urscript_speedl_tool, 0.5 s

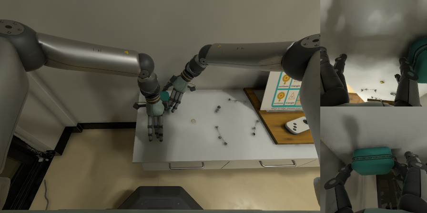R 35 532 501, -56 82 -10, 18 0 -98, 94, tips 0 -59 145, 23 78 145, 0 53 147, -23 78 145. L 0 552 361, 19 98 -11, 16 8 98, 126, tips 0 74 145, 23 -102 129, 0 -73 147, -23 -102 130. Base. Head 0 50. Camera 578, 0 77 64, 100 0 0

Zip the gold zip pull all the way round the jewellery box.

speedl(in_tool([0.000, 0.000, 0.000, 0.00, 0.00, 0.00]), a=5) # right
rq_move(94) # right
set_thumb([0.000, 0.000, 0.000]) # right
set_index([0.000, 0.000, 0.000]) # right
set_middle([0.000, 0.000, 0.000]) # right
set_ring([0.000, 0.000, 0.000]) # right
speedl(in_tool([-0.006, 0.002, 0.000, 0.00, 0.00, 0.00]), a=5) # left
rq_move(0) # left
set_thumb([0.000, 0.004, -0.001]) # left
set_index([0.000, 0.000, 0.000]) # left
set_middle([0.000, 0.000, 0.000]) # left
set_ring([0.000, 0.000, 0.000]) # left
set_base([0.000, 0.000, 0.000])
set_head([0.00, 0.00])
